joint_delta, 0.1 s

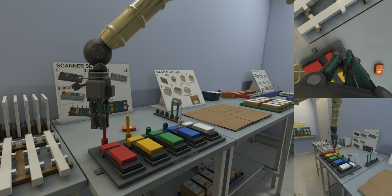R joints 124 6 40 102 -53 -46 26, 697 57 100, 0 0 -100, 62 -79 0, 11. Torso joints 633. Base. Camera 187 332 297, 71 -68 -19, -69 -72 2

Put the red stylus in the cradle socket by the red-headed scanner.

R500500500500500500500515 B500500500
